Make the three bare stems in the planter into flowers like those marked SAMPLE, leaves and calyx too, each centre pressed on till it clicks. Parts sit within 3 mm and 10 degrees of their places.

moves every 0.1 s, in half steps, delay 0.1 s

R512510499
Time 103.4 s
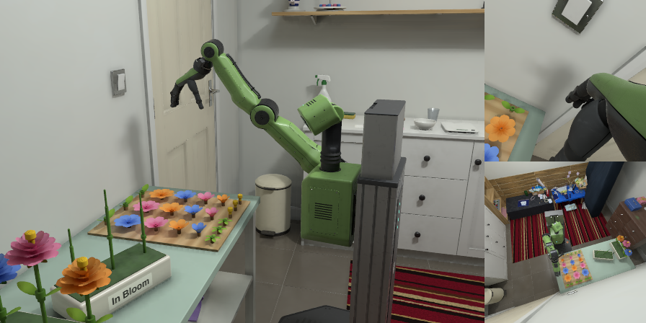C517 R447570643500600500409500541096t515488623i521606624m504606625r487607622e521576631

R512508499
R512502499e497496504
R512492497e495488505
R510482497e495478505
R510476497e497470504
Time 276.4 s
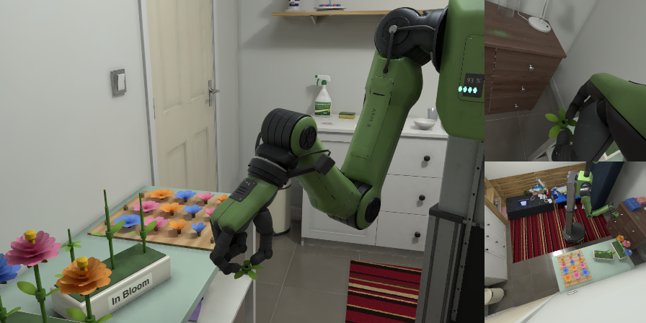C517 R505587388504600493420499440010t518529606i518564607m506543567r490542560e557587451

R493512509 B482499543
B485499537
B488499531
B491499523
R496512500 B494499516
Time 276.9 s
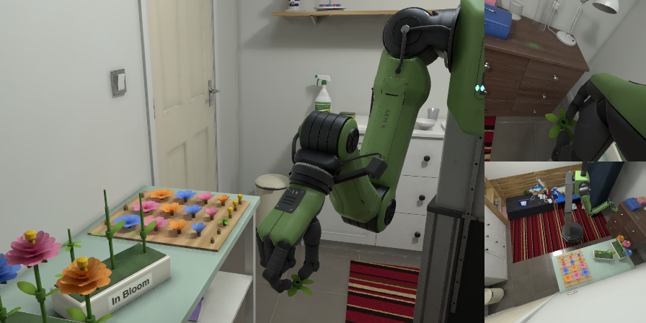C517 R519587380505600493428499430010t518529606i518564607m506543567r490542560e562587449

hold
R498510502 B499499500
R500510500500500500500 B500499493
B500499486
B500499478
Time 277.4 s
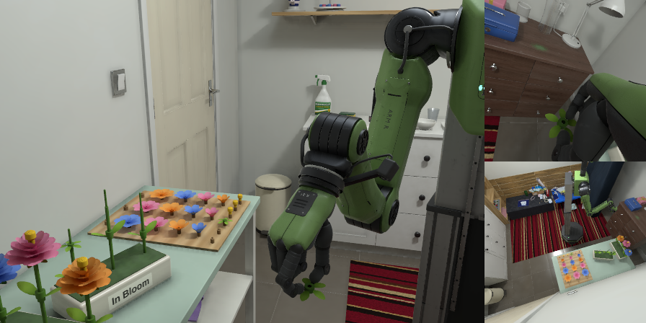C517 R521587379505600494429499429010t518529606i518564607m506543567r490542560e562587450

B500499470
B500499462
B500499456
B500499451
B500499444
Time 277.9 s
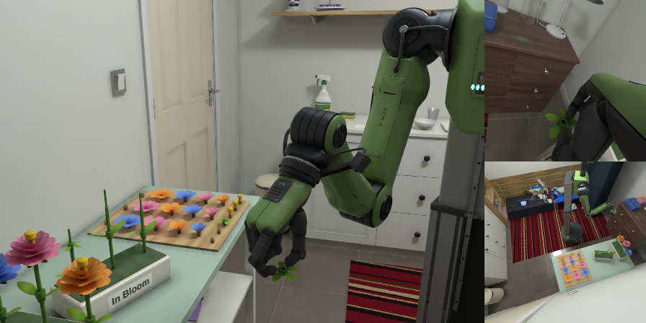C517 R511587394504600493421499439010t518529606i518564607m506543567r490542560e561587459

R500510502500502500500 B500499439
B500499434
B499499429
B499499424
R500508500 B499499419
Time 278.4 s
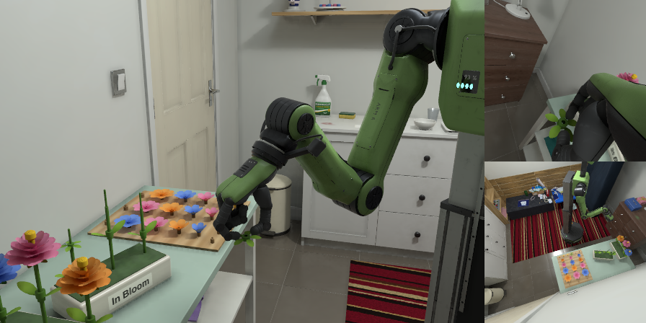C517 R498587423503600492409499459009t518529606i518564607m506543567r490542560e562588476

R500508502 B500499417
B500499415
B499499413
B499499412
B499499410
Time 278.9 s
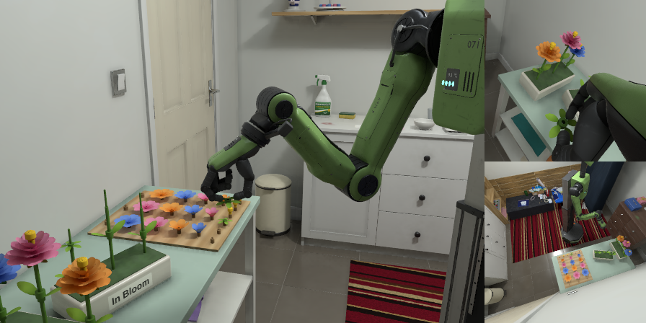C517 R491587460500600492401499485009t518529606i518564607m506543567r490542560e566587491

B499499409
Rt500502499i500497499m500500501r500500501 B499499410
R500510500 B499499411
B499499413
B499499415
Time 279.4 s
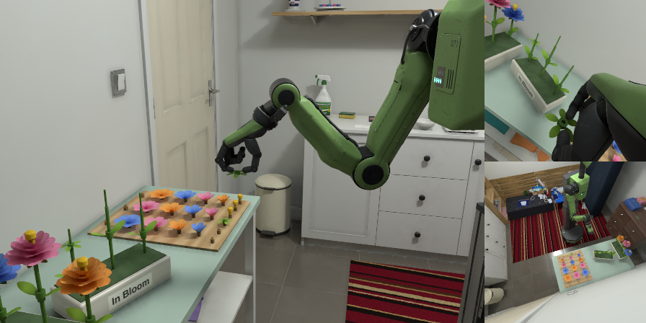C517 R498587507497600492402499520009t518530606i518564607m506543568r490542561e581587513

B499499418
B499499422
B499499426
B499498430
B499498435
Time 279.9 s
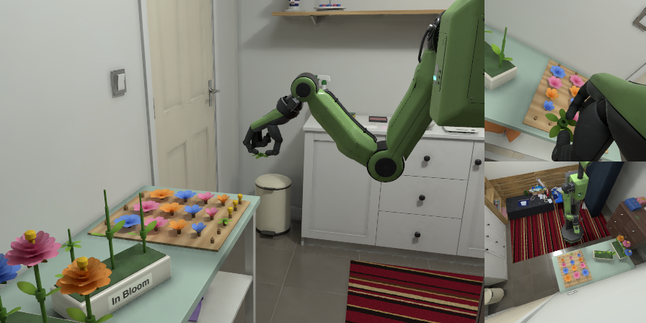C517 R516587542495600493411499546009t518530606i518564607m506543568r490542561e596587524

B498498441
B498498447
R500510498 B499498452
B500498458
R498510500 B500498466
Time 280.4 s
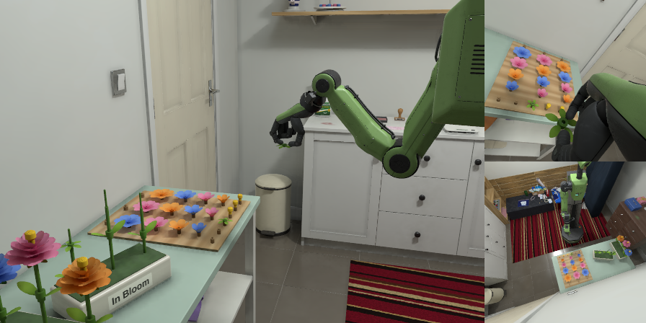C517 R533587563494600494422499563009t518530606i518564607m506543568r490542561e608587529

B499498473
B499498480
R500510498 B499498487
R498510498500498500500 B501498495
B505498506
